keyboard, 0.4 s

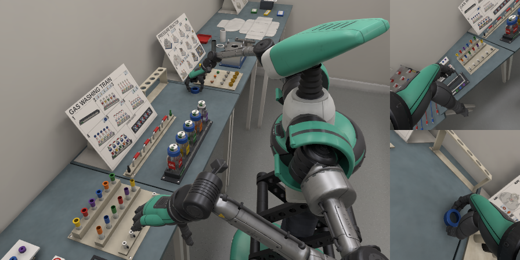R -14 890 1511, 0 100 0, -98 0 18, 46, tips 15 16 124, 24 77 126, 6 77 125, -10 40 66, -21 40 60. L -74 609 415, 1 100 0, 86 -1 -50, 96, tips 15 12 123, 21 -106 124, 4 -106 125, -13 -107 122, -28 -104 102. Base. Camera 908, -1 62 79, 100 2 0

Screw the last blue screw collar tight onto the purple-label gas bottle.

R> x18 thumb 1 14 -3 index -1 -6 -2 middle 0 -5 -2 ring 0 0 -3 little 0 0 -3
